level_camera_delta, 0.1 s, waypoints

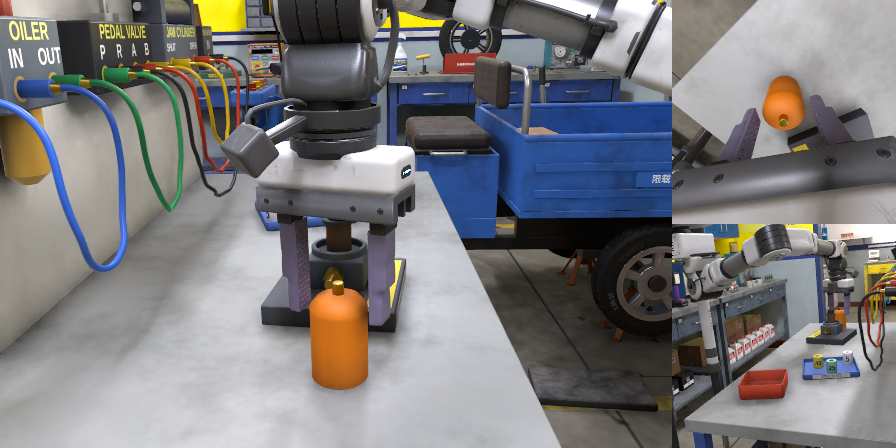R -2 200 448, 1 100 -1, -90 1 44, 59. Camera 266, -1 29 96, 100 2 0

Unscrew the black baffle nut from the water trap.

R500464505501553500477
